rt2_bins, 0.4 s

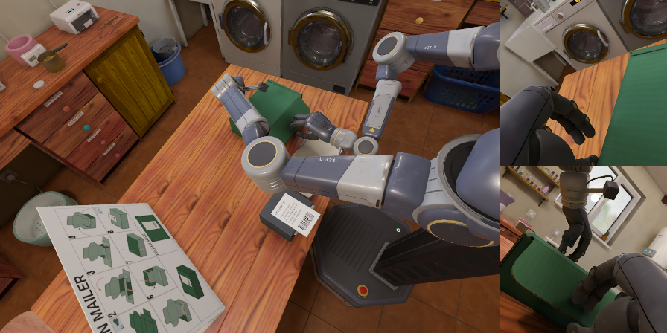R 469 15 873, 73 2 -69, 69 2 73, 19, tips 15 29 124, 24 63 125, 6 63 124, -10 40 66, -21 39 59. L 709 36 899, 11 -13 -99, -66 73 -17, 18, tips 14 -30 125, 23 -63 125, 7 -64 125, -10 -40 66, -22 -39 60. Base. Camera 200 472 1550, 39 -31 -87, -75 -65 -10

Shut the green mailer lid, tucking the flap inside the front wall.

0 144 128 125 129 111 128 198 128 128 128 128 129 128 129 129 128 128 128 128 128 128 128 128 128 128 128 128 128 204 129 128 128 128 128 128 128 128 128 128 128 128 128 128 128 128 128 128
